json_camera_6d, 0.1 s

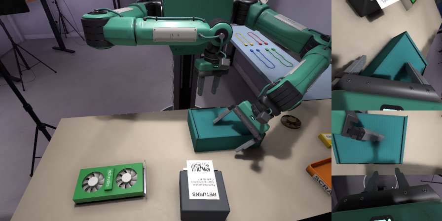R 154 -72 680, -4 81 59, -96 14 -25, 46. L 216 83 636, -61 60 52, -55 -79 27, 110. Base. Camera 556, -3 -74 -67
{"right": {"position": [0.154, -0.072, 0.680], "rotation": [0.284, 0.576, -0.767, -0.958, 0.140, -0.250], "gripper": 0.046}, "left": {"position": [0.216, 0.083, 0.636], "rotation": [-0.573, 0.119, -0.811, -0.551, -0.788, 0.274], "gripper": 0.110}, "base": [0.000, 0.000, 0.000]}

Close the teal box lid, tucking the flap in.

{"right": {"position": [0.142, -0.038, 0.651], "rotation": [0.512, 0.452, -0.731, -0.853, 0.169, -0.494], "gripper": 0.046}, "left": {"position": [0.217, 0.087, 0.638], "rotation": [-0.581, 0.083, -0.810, -0.555, -0.768, 0.320], "gripper": 0.110}, "base": [0.000, 0.000, 0.000]}
